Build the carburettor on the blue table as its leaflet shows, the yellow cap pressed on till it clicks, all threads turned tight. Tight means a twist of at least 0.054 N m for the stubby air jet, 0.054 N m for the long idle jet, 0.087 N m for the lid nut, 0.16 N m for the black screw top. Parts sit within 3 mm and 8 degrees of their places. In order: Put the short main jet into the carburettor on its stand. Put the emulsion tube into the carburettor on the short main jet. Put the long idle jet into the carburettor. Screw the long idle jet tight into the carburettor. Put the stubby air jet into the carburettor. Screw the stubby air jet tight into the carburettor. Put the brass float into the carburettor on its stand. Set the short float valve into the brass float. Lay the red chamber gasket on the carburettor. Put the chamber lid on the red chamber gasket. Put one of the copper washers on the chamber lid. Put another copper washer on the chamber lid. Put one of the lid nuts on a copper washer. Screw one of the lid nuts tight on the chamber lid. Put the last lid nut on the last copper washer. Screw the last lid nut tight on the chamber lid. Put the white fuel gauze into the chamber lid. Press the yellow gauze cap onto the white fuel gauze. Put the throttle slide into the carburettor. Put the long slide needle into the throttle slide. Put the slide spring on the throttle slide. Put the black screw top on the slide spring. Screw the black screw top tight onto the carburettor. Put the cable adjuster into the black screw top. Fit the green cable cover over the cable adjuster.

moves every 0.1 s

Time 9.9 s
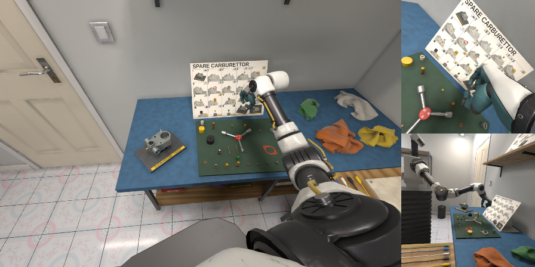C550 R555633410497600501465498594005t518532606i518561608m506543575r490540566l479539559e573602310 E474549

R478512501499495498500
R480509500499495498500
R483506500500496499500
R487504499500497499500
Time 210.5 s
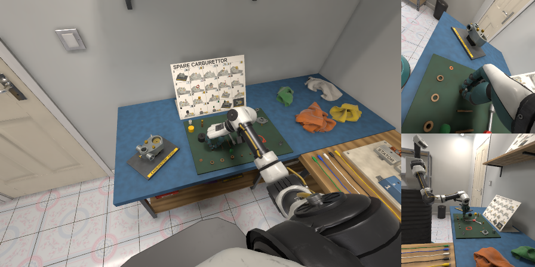C550 R518660370495600500400495507001t515536624i524553626m507553626r490540566l478539560e565618295 E474549

Rt500503499r500500498l501500498
Rr500500497l501500497
hold
Rt501502499r500501498
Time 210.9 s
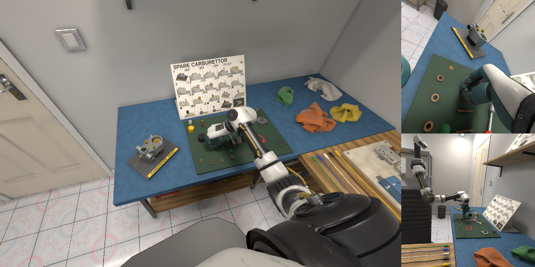C550 R518660370495600500400495507001t515536624i524553626m507553625r490540563l479539557e565618295 E474549

hold
R500497499r500501499l500501499
R500489499
R500481499
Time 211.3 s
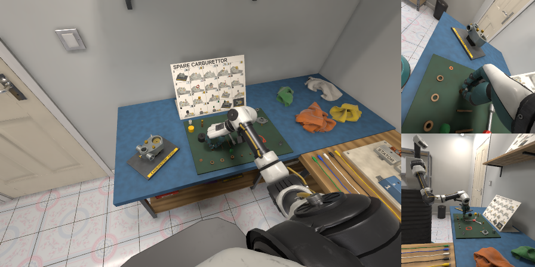C550 R518659370495600500400495507002t515536624i524553626m507553625r490541562l479540556e566618295 E474549

R499479499
R499481499
R495472500500499500500
R489459500500498500500
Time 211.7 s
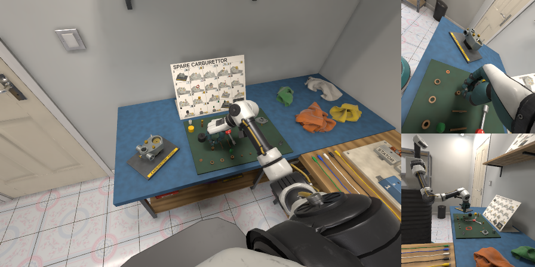C550 R517650370495600500400495507002t515536624i524553626m507553625r490541562l479540556e568616297 E474549

R474452500500494500500
R459455499500491500500
R444468499500487500500
R436482499500485500500
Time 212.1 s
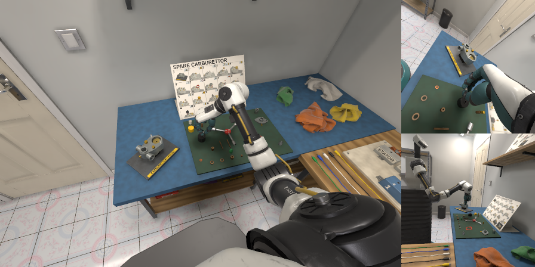C550 R502634370495600500400495495002t515536624i524553626m507553625r490541562l479540556e552615305 E474549

R432493499499485500500
R431496499500485500500
R432498498500484500500
R432498498501484500500
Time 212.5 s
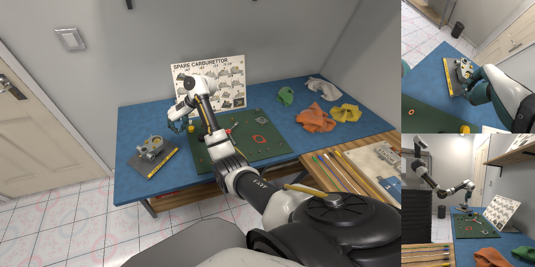C550 R475632370495600498404495473002t515536624i524553626m507553625r490541562l479540556e522609309 E474549

R436503498501486500500
R444509499501488500500
R464515499501492500500
R484517499501496500500
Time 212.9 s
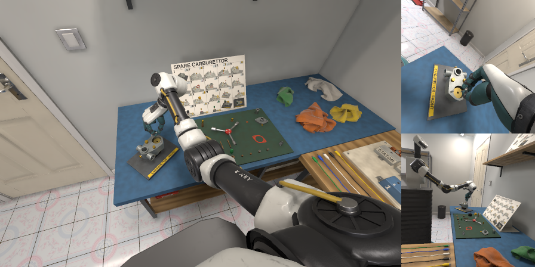C550 R454636370496600497410495457002t515536624i524553626m507553625r490541562l479540556e505597312 E474549

R498516499
R501512499
R501507499
hold
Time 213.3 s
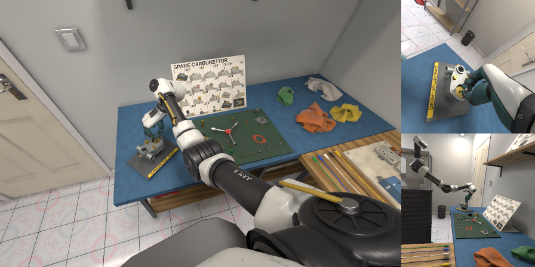C550 R453642370496600498410495456002t515536624i524553626m507553625r490541562l479540556e504597312 E474549

hold
hold
Rt499502500
hold
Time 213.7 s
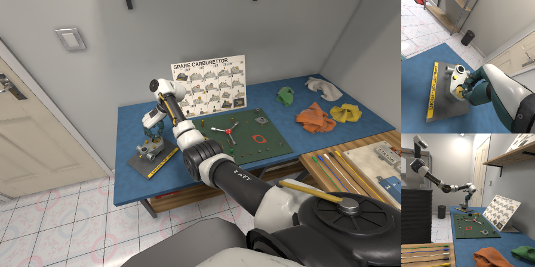C550 R453642370496600498410495456002t515536624i523553625m507553625r490541562l479540556e504597312 E474549

hold
R499502499499500499500
R499506499498500499500
hold
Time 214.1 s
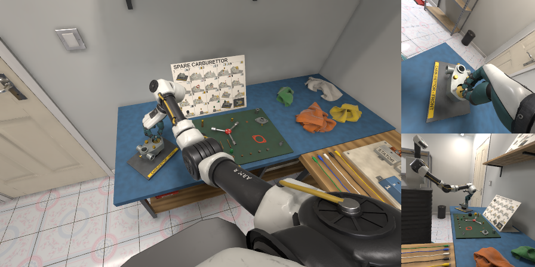C550 R453644370496600496410495456002t514536624i523553625m507553625r490541562l479540556e504596313 E474549

hold
R499498498
hold
hold
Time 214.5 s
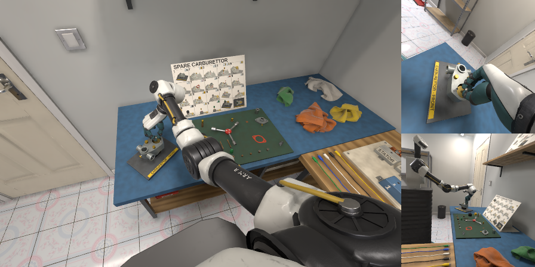C550 R452644370496600496410495456002t514536624i523553625m507553625r490541562l479540556e504596313 E474549

R500498499
Rt501503499
hold
hold
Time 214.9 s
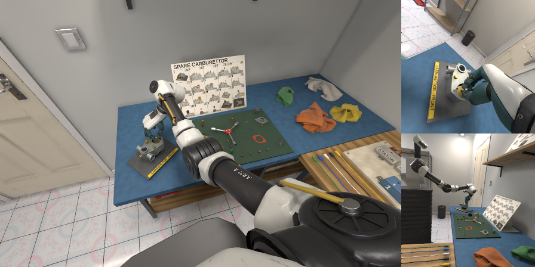C550 R453644370496600496410495456001t515537624i523553625m507553625r490541562l479540556e504596313 E474549

R500501498
R500504498
R500506498
R499505499
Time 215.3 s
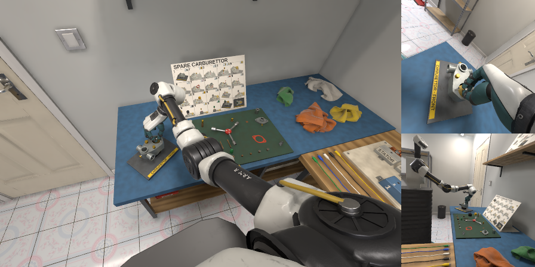C550 R453646370496600496410495456001t515537624i523553625m507553625r490541562l479540556e504596313 E474549

R499502499
Rt501502500i500499500
Rt500501500
Rt500499500i500501500m500501500
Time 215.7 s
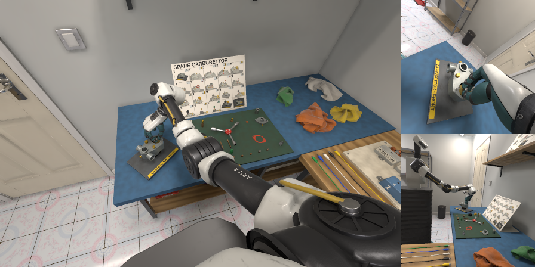C550 R453647370496600496410495456002t515536624i524553626m507553625r490541562l479540556e504596313 E474549

Rt500497500i500503500m500504500
Rt500495500i500505500m500505500
Rt500496500
Rt500498500i500505500m500504500r500500501l500500501
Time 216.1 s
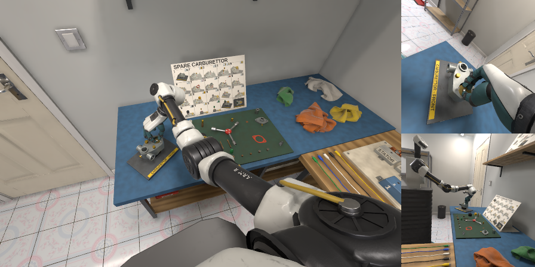C550 R452647370496600496410495456009t515533624i524558626m507558625r490541562l479540556e504596313 E474549

hold
Rt500498500
Ri500502500m500503501
hold
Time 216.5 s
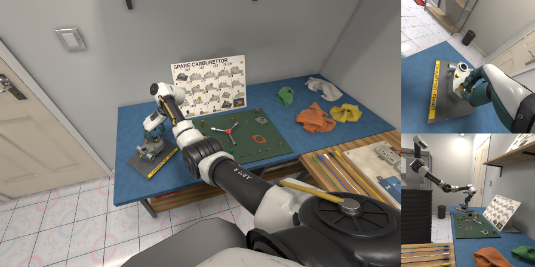C550 R452647370496600496410495456010t515534623i524560625m507559624r490541563l479540557e504596313 E474549

Rt500497501i500502500m500503501
hold
Rt500496501i500501500r500499503l500499503
R500492498t501500500i500499500m499500500r500499502l500499502
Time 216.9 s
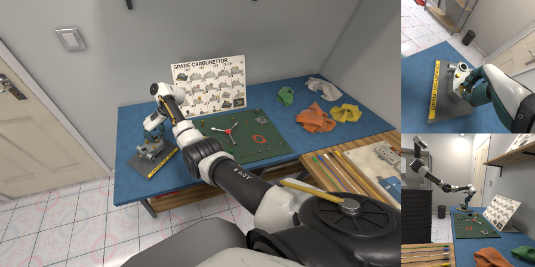C550 R453647370496600496410495456011t515534623i523561625m506559625r490540564l479539558e504596313 E474549

R500481498i500498500r499500500l501500500
R499473498m500499500r500501498l500500498
R499472498t500501500r500500498l500500498
R500479498t500499501i500502500m501501501r500500502l500500502
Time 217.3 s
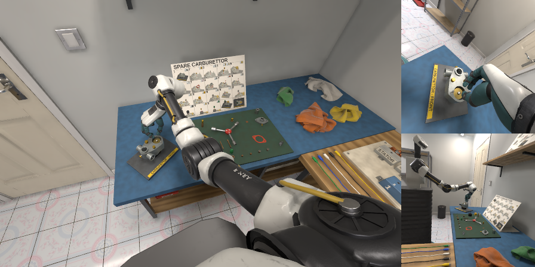C550 R452637370496600496410495456010t515534624i523559625m506559625r490541563l478539557e504596312 E474549

R500489499r500500502l500500502
Rr500500502
Rm500501500r500500501
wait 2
Rt499496501i500506502m499497497
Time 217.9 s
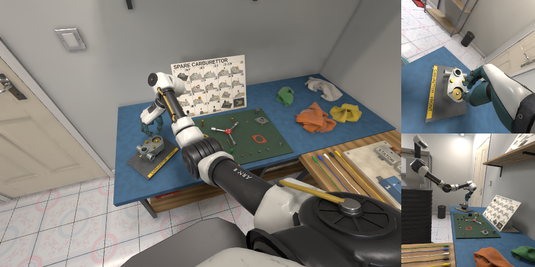C550 R453636370496600496410495456013t515533624i523561625m507561625r490540566l478539559e504596313 E474549

Rt500485502i499519503m498486485
Rt500470501i496534501m499481466
Rt501466499i493535497m501487458
Rt500472498i495523497m501496469
